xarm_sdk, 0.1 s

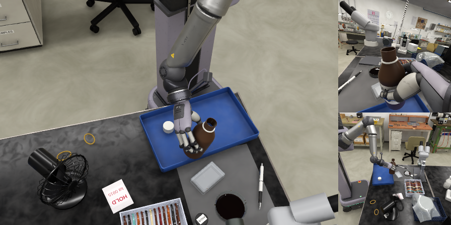R 460 -362 119, 58 32 -75, 59 -80 12, 50, tips 14 8 104, 17 68 105, 3 71 105, -10 70 102. Camera 781 -685 880, -48 32 -82, 55 84 1
arm.set_servo_cartesian([459.6, -362.2, 118.8, 170.7, -40.9, 42.9])
arm.set_gripper_position(522)
arm.move_thumb(14.0, 7.7, 104.4)
arm.move_index(16.8, 68.5, 105.1)
arm.move_middle(2.5, 71.3, 105.0)
arm.move_ring(-10.5, 69.9, 101.7)

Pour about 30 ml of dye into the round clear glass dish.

arm.set_servo_cartesian([429.5, -343.0, 111.4, 173.7, -49.7, 50.2])
arm.set_gripper_position(367)
arm.move_thumb(15.6, 47.5, 92.6)
arm.move_index(16.7, 44.4, 99.3)
arm.move_middle(3.1, 57.7, 102.2)
arm.move_ring(-10.5, 64.9, 101.2)
